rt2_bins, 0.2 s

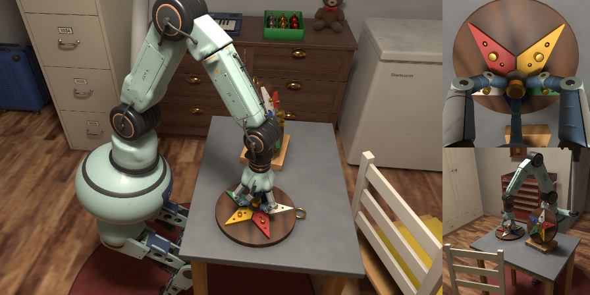R 340 -170 48, 0 0 -100, -70 71 0, 35, tips 0 -26 133, 23 13 133, -22 13 133. Base. Camera 289 -855 828, -6 77 -64, 100 7 0

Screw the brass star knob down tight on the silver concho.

0 128 128 128 128 128 128 208 128 132 129 124 126 128 131 126 128 128 128 128
